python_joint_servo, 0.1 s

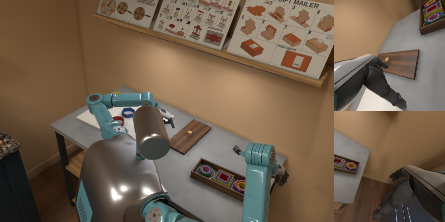R joints 145 63 -67 97 95 -115 35, 436 -363 389, 0 0 -100, 100 0 0, 96, tips 15 -12 123, 21 106 124, 4 106 125. L joints 95 99 -69 129 85 -62 21, 444 388 101, 0 0 -100, -98 21 0, 71, tips 16 12 123, 15 -104 124, 7 -44 74. Torso joints 168. Base. Camera -190 -759 1110, 40 72 -56, 89 -45 6
right.servo_j([2.532, 1.107, -1.167, 1.696, 1.658, -2.015, 0.614])
right.gripper.move(0.096)
right.move_thumb(0.015, -0.012, 0.123)
right.move_index(0.021, 0.106, 0.124)
right.move_middle(0.004, 0.106, 0.125)
left.servo_j([1.653, 1.730, -1.208, 2.259, 1.486, -1.086, 0.370])
left.gripper.move(0.071)
left.move_thumb(0.016, 0.012, 0.123)
left.move_index(0.015, -0.104, 0.124)
left.move_middle(0.007, -0.044, 0.074)
torso.move(0.168)
base.move(0.000, 0.000, 0.000)

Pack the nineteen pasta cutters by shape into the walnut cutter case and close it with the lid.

right.servo_j([2.535, 1.106, -1.166, 1.694, 1.658, -2.017, 0.613])
left.servo_j([1.683, 1.860, -1.254, 2.203, 1.528, -1.060, 0.293])
left.move_thumb(0.015, 0.012, 0.123)
left.move_index(0.015, -0.106, 0.124)
